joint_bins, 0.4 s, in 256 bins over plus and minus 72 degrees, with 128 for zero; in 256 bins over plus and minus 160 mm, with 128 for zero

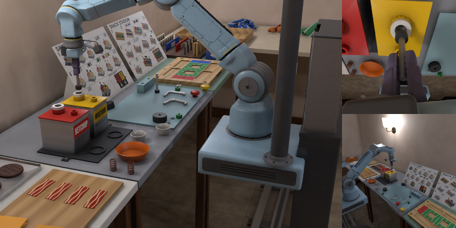R joints 7 44 33 71 -48 86 -14, 659 109 225, 0 -1 -100, 26 -97 1, 8. Torso joints 513. Base. Camera -178 1432 688, 32 -87 -38, -94 -34 -1

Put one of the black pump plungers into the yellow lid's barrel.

128 128 128 129 128 127 129 0 128 128 128 128
